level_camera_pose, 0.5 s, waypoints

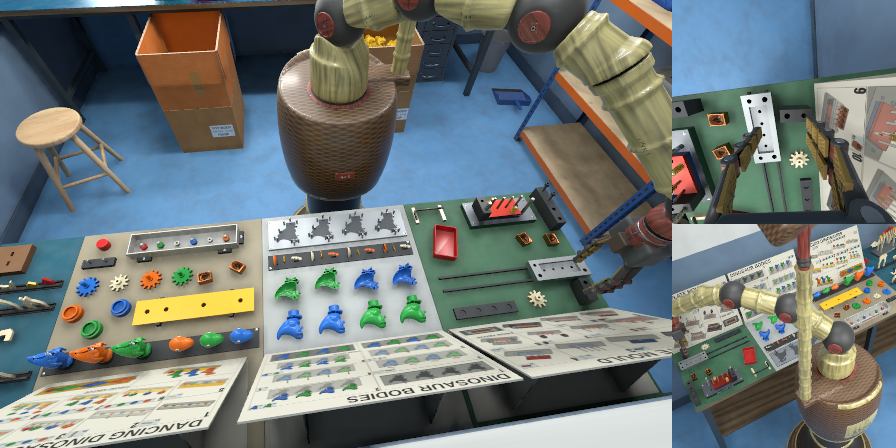R 625 716 355, -2 100 1, 6 2 -100, 72. Base. Camera 800, 2 83 56, 100 -2 0
R656679339498600501506502400072 B500500500

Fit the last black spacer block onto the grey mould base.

R661680333499600500505500400072
